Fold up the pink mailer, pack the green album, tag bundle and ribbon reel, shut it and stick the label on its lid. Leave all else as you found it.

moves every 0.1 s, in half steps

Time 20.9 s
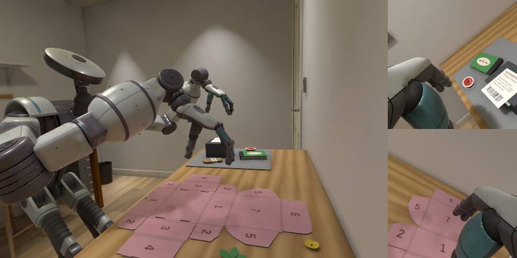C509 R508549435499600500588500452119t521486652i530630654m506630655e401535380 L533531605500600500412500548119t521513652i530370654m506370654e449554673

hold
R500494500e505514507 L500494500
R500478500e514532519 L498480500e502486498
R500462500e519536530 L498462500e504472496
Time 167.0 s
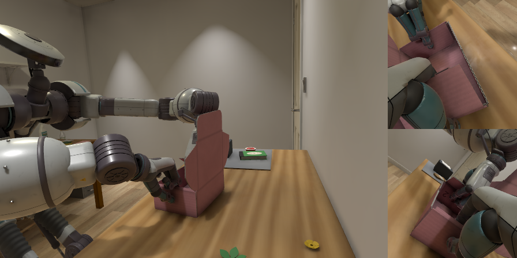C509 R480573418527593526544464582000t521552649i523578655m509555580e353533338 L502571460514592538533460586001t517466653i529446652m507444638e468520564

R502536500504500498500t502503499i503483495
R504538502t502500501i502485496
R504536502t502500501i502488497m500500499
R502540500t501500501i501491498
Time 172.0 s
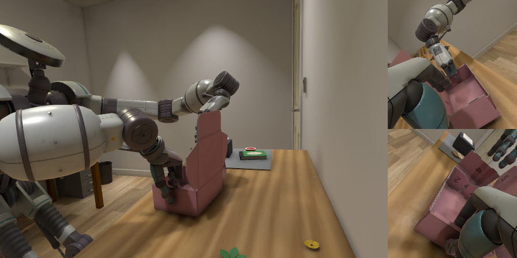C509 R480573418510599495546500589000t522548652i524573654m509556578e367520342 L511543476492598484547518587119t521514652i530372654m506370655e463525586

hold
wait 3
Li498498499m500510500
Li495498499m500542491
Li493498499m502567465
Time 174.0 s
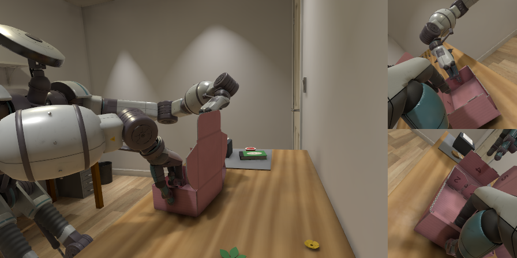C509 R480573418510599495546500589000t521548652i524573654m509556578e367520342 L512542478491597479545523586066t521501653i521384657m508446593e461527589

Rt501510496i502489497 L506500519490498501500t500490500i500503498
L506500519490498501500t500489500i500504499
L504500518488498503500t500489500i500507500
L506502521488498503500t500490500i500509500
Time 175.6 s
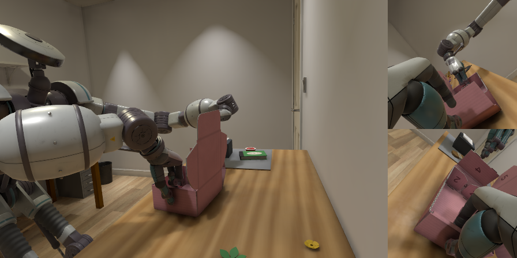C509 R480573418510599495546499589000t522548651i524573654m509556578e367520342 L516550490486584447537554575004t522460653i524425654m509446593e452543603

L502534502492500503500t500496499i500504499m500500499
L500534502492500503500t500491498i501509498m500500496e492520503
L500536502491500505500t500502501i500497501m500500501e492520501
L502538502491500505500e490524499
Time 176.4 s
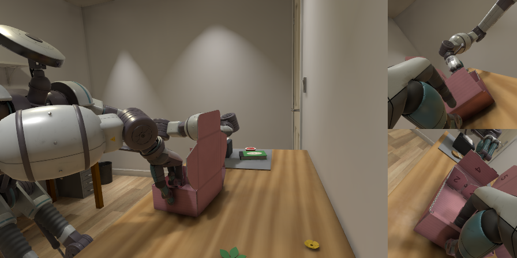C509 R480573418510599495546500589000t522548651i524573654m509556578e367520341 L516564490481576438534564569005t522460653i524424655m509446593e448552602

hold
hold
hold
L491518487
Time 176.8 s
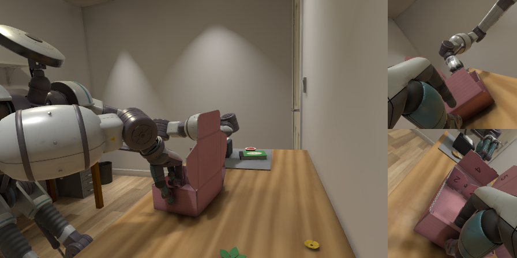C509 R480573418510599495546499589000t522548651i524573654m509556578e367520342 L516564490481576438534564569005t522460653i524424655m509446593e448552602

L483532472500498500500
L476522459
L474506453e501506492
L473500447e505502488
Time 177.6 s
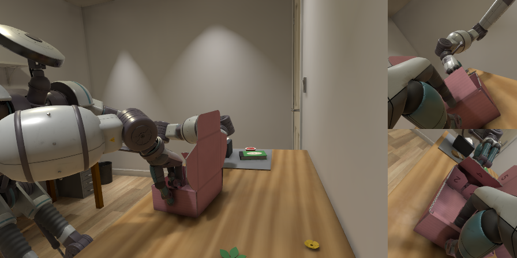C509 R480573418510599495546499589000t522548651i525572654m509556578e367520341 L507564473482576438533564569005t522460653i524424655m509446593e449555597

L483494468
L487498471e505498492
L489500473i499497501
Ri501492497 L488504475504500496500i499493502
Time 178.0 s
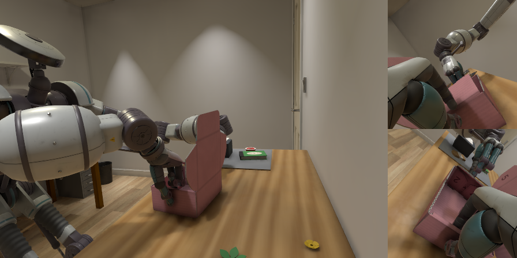C509 R480574418510599495546500589000t521545652i525570654m509556578e367520341 L504563468482576438533564569002t522460653i525430653m509446593e450555596

Rt501513496i500494498 L488508477511500495500i498490503
L488514479521500490500i498488503
Ri500497499 L490522481529500487500i497485504
Rt502516495 L490530481532500485500i497484504
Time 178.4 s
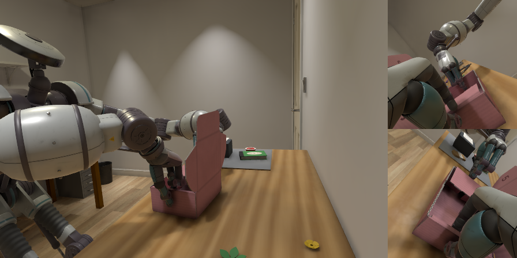C509 R480573418510599495546500589000t521542653i525568653m509556578e367520341 L503563466488585448537552577002t522460654i525431653m509446593e453550595

Ri500498499 L492538481532500485500i497483504e519462488
L492546483529500487500i497482504e517466488
Rt503517495 L494554483527500489500i497481504
L494562483527500491500i497480504
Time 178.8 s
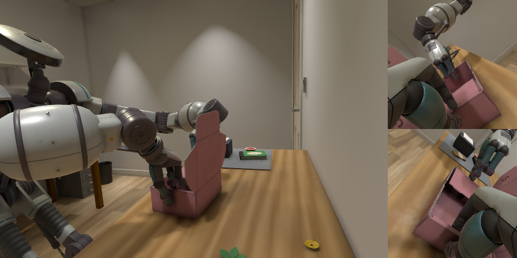C509 R479573418510599495546500589000t520543653i525568653m509556579e367520342 L503563465497593464541534585003t522460654i525429653m509446593e457541593

Rt504517495 L494570483527500493500i496479504
L495572485521500494500i496477505
Li496476505
Rt504517494 Li496474505
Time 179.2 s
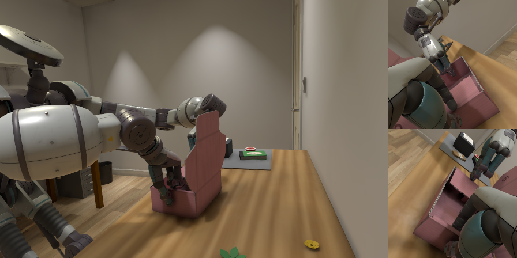C509 R479573417510599495546500589000t520543653i525569653m509556579e367520341 L503562464501596473543524587002t522460653i525430652m509446593e459537591

Rt505517495 L497574492508498501500i495472505
Rt505516495 Li495471505
Ri500498500 L497572490506498501500i495470505
L499558492497500506500i495469505
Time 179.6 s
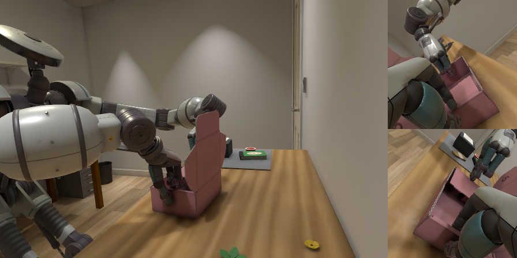C509 R479573418510599495546500589000t520543653i525569653m509556579e367520341 L503562464501596473543524587003t522460653i525429653m509446593e458537591

L501542494489500511500i495468505
L503526494481500512500
Ri500498499 L501512490477498512500i495469504
L499506488473498513500i496470503e483540506
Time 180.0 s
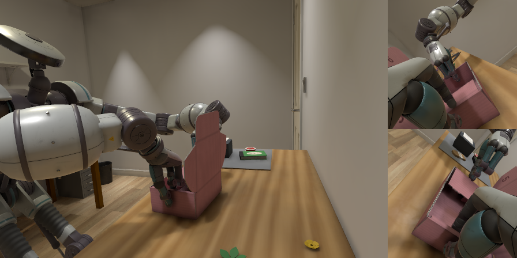C509 R480573417510599495546500589001t522541654i525568653m509556579e367520341 L504563465492591459540541582005t522460653i524425655m509446593e455544593

Rt501517495i501493497 L495504487470500515500
Rt500510497i502487495 L500504498470498515500i502514499
L498506498473500511500i503523498
Ri502488496 L497510494492500503500t500499499i503522497
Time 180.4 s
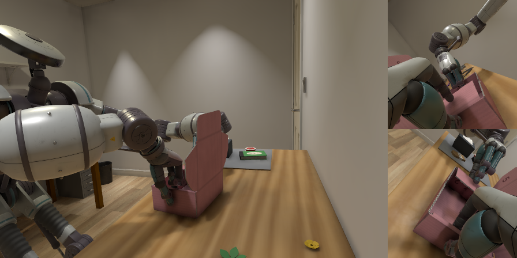C509 R480573418510599495546500589000t522545653i525569653m509556579e367520341 L503563463483579441535561571013t521462654i522412657m509446593e451554593

L495514489515500493500i502511497
L493516487529500487500e520454498
L493520487534500483500t501496499i501506499e523448494
L495520489532500483500t501494499i501507499m500500498e521454490
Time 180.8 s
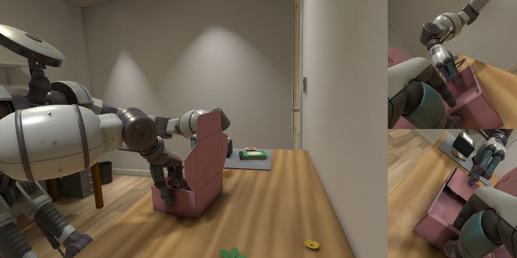C509 R480573418510599495546500589000t522544653i525569653m509556579e367520341 L502566462490589455539545580008t521463653i524423655m509446593e455547593

L497522492530500485500m500500497e519462486
L497524492529500487500t501494499m500500497e518466484
L497522492525500488500t501494498m500500497e516468483
L498516496517500494500i500503499m500500497e509480489
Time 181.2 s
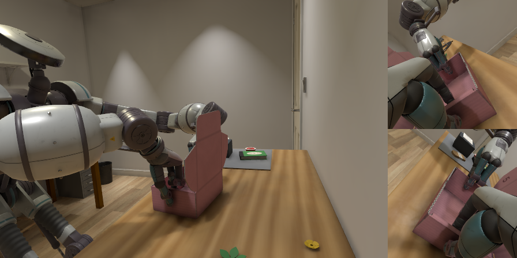C509 R480573418510599495546500589000t522544653i525569653m509556579e367520342 L502570461499596474542524587005t521461653i524427654m509445589e458539590

L498510498506500497500t502493498i500503499m500500496
Lt502491498i500504499m500500496
Lt502490498m500500496
Li501505499m500500496
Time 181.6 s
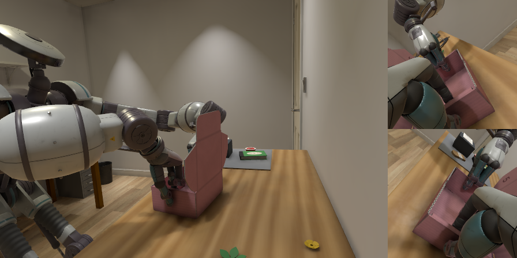C509 R480573418510599495546500589000t522544653i525568653m509556579e367519342 L502571461501597476542521588002t521460652i524429654m509445584e459538589

Lt502492498m500500496
Lt502493499i500502499m500500497
Lt502495499i500500499m500499497
Lt502497499i499498500
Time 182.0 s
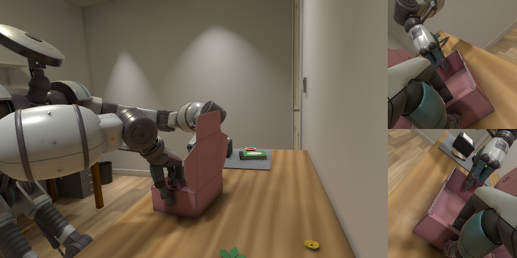C509 R480573418510599495546500589000t522544653i525568653m509556579e367519342 L502571461501597477542521588002t521459652i524429653m509445580e459538589

L504506502498502502500t503487496i501506498m500500501
L511508507494504503500t503484495i501510497m500501503
L513506507493504505500t503484496i502511497
L510504505496502504500i502512496m500500502
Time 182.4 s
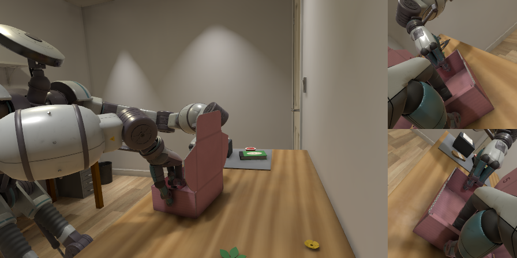C509 R480573418510599495546500589000t522544653i525569653m509556579e367519342 L503571462499596473544525587000t522456651i524428654m509445582e458540589

L504504502496502502500t502486495i502514495
Lt502484495i502516495
L502508500t503483494i503517494
L502514500498500502500
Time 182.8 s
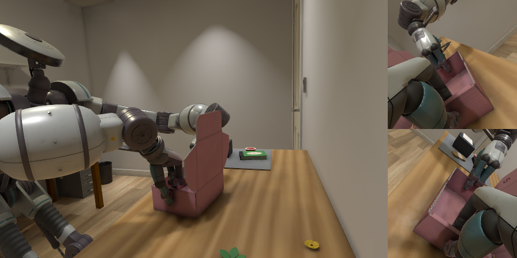C509 R480573418510599495546500589000t522544653i525569653m509556579e367519342 L504571462498596472544526586000t522455651i524429654m509445583e458541589

L502520502496500504500t503481493i503518493
L502524502494500503500
L502528502493500505500t503480493i503520492m500500499
L502532500493500505500t502481493i504523491
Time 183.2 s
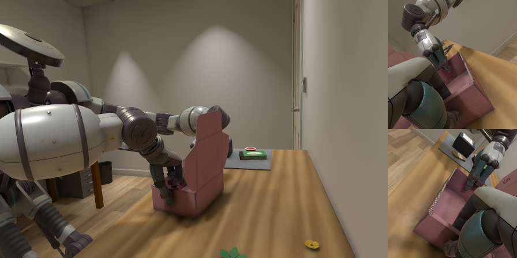C509 R480573418510599495546500589000t522544653i525569653m509556579e367520342 L504572463496595468544531585000t522454651i524428654m509445583e457543590

L502532500496500504500
L500528498498500502500t503482494i505525490m500500499
L500526496500500502500t503482494i505527489
hold
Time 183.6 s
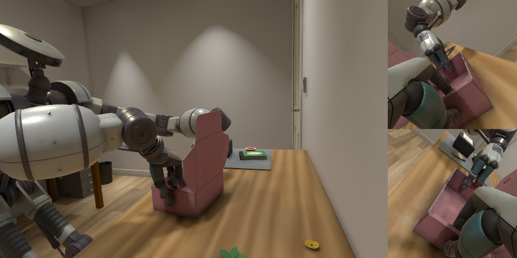C509 R480573418510599495546500589000t522544653i525568653m509556579e367520342 L504573463495593464542535584000t522449649i533427655m509445581e456545590

Lt502482493i496528487m500499499
L500526496498502502500t505486495i502525489m500499498
L502530496496502504500t506491498i503520493
L502534496496500504500t505495499i501516494m500500498
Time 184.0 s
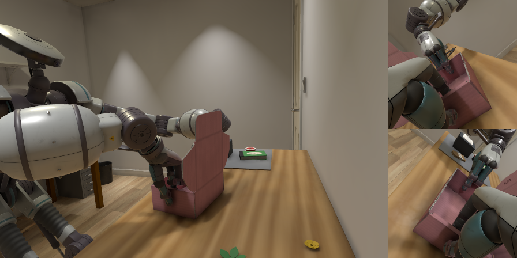C509 R480573418510599495546500589000t522544653i525568653m509556579e367520342 L504573463494592462542537583000t519449649i528427655m509444580e456546590

L498538496t503498500i498514495
L500534498t503498500i500511496
L502538498t503498500i501509497
L502542498t503499501i501508498
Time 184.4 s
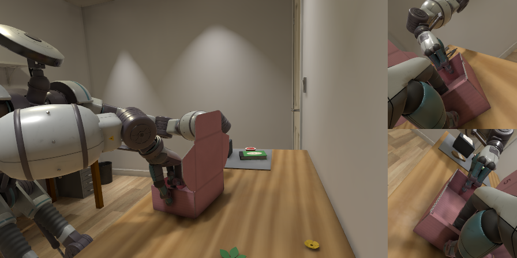C509 R480573418510599495546500589000t522544653i525569653m509556579e367520342 L504574463493592461542538582000t519453650i525428654m509444578e455548590

L502544498i501507498
L502546498t502498500i500506498
Lt502498499
hold
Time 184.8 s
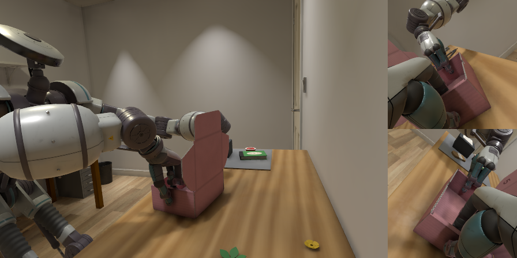C509 R480573418511599495546500589000t522544653i525569653m509556579e367520342 L504574462494591460542539582000t520455652i524428654m509443577e455548590

Lt502498500
Li501505499
L502540500t500499500i500502500m500500501e500504498
L502534500t500500499i500500499e502500498
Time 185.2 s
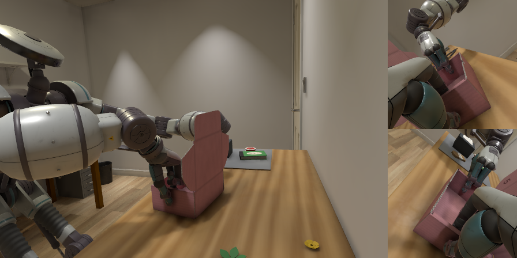C509 R480573418510599495546500589000t522544653i525569653m509556579e367520342 L504574462494592460542538582000t521455652i524428655m509442577e455548591

L502526500i500500499
L502520500t500501500i500499500
L502512500t500501500i500499500
L502506500t500502500i500498500
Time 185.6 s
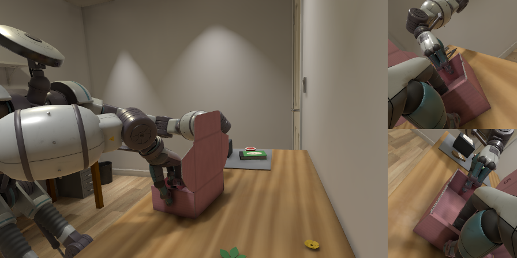C509 R480573418510599495546500589000t522544653i525568653m509556579e367520341 L504574462493592461542538582002t520457652i524427654m509442577e455547591

L502496500t500506500i499494500m500501502
L502484500t501511501i499490500m500504507
L502468500i499491501m500503511
L500456502t501506501m500503508
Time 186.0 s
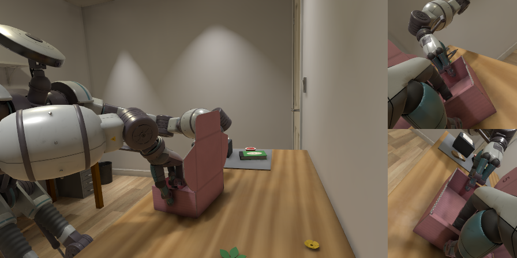C509 R480573418510599495546500589000t522544653i525569653m509556579e367520342 L504571462493592462542538583014t521466652i523418654m509446584e456546590

L498442502t500503501i499497500m500500504e510470501
L498424502m500500503e512460503
L495414506498494502500e507462513
L491420509498484504500m500500503e497470530
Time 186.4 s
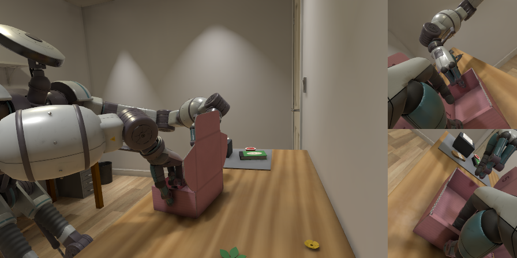C509 R480573418510599495546500589000t522544653i525569653m509556579e367520342 L503553463493592461539538584018t521469653i522414654m509447590e458539592

L489434511495474506500m500500503e487476547
L489450511493468505500m499499502
L489462513491464505500m499499502
L489464511491464505500
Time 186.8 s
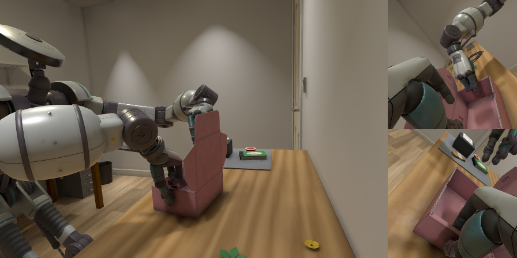C509 R480573418510599495546499589000t522544653i525569653m509556579e367520342 L501544465499590457520542588019t521469653i522414654m508446592e454534603

L489464511491464505500
L489464511491464505500
L489464511491464505500e477464550
L489460509491464505500
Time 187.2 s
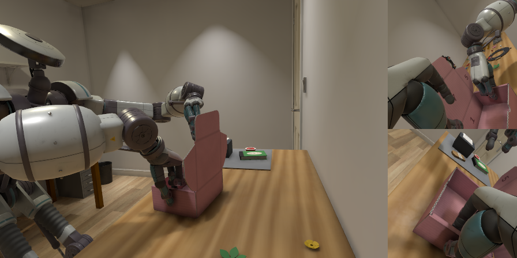C509 R480573418510599495546500589000t522544653i525569653m509556579e367520342 L499536467508588453494547588019t521469653i522414654m508446593e449528614

L489460505494462503500
L490460497494462501500
L491456485494464499500
L494454475496462500500
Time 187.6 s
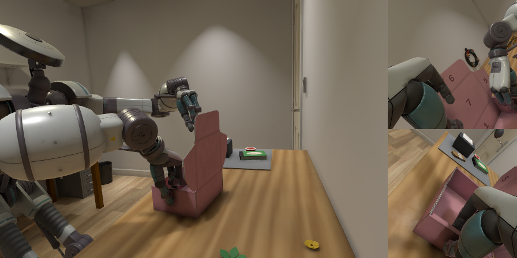C509 R480573418510599495546500589000t522544653i525569653m509556579e367520342 L498526466519586453470551580019t521469653i522414654m508446593e447521619

L497450470496462498500
L499450468496462498500
L499450470496462498500
L497450470498460496500
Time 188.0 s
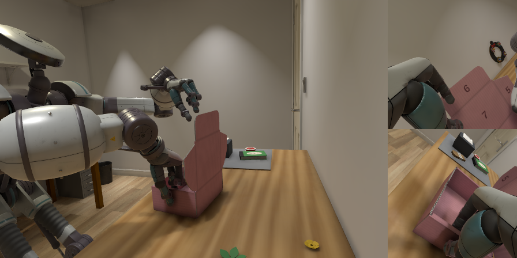C509 R480573418510599495546500589000t522544653i525569653m509556579e367520342 L498514460534584458447554566019t521469653i522414654m508446593e453520610

L497450468498460496500e539484427
L499450466496462496500e540478421
L504454462496462496500e541480412
L512464457498462498500e540478399
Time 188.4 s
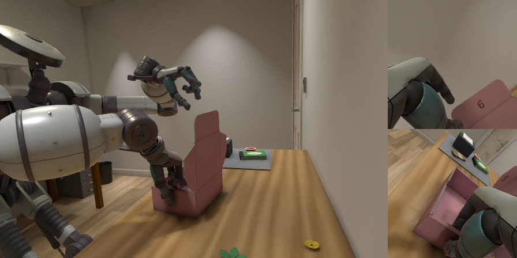C509 R480573418510599495546500589000t522544653i525569653m509556579e367520342 L498505454545582466434557549019t521469653i522414654m508446593e461516594

L533488447500470498500e533486407
L556522439502484498500e522506420
L553536453e513518451
L528520479
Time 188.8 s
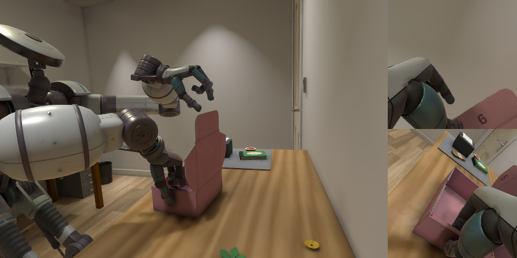C509 R480573418510599495546500589000t522544653i525569653m509556579e367520342 L507506443550582472429557540019t521469653i522414654m508446593e466516578

hold
hold
hold
hold
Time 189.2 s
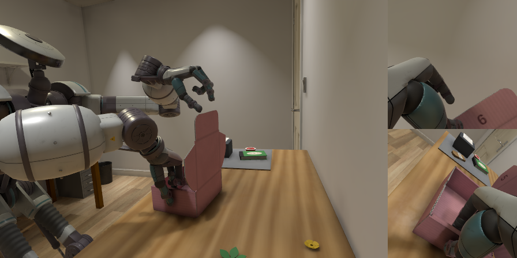C509 R480573418510599495546500589000t522544653i525569653m509556579e367520342 L508507442550582472429558540019t521469653i522414654m508446593e466516578

hold
L502504498
Rt500511497i502488496
hold
hold
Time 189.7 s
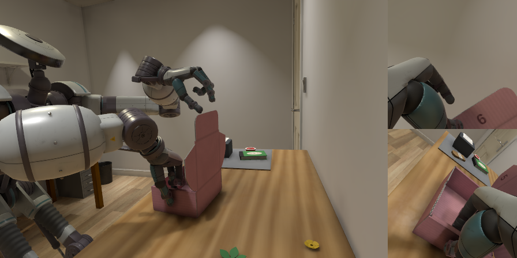C509 R480573418510599495546500589000t521544653i525569654m509556579e367520342 L508507442550582472429557540019t521469653i522414654m508446593e466517578

hold
L510518499500496500500
L518536496500492500500
L523546494500490500500
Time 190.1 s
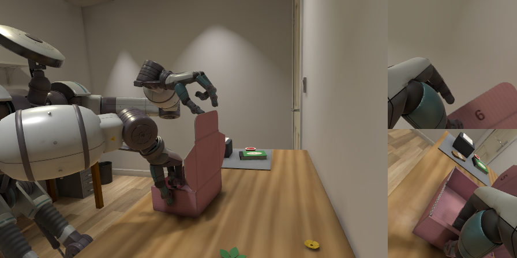C509 R480573418510599495546500589000t521544653i525568654m509556579e367520342 L511512442551582474427557537019t521469653i522414654m508446593e466519577

L521540494500492500500e499518490
L510524497e499510494
hold
L498502500
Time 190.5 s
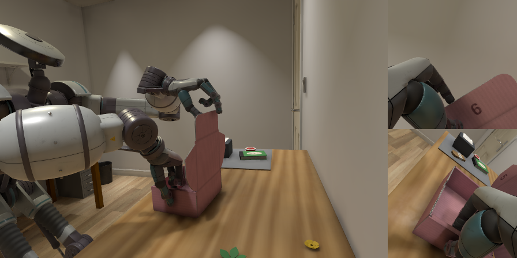C509 R480573418510599495546500589000t521544653i525568654m509556579e367520342 L513516441552582476426557536019t521469653i522414654m508446593e466522575

hold
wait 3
L500498502
hold
L500498500
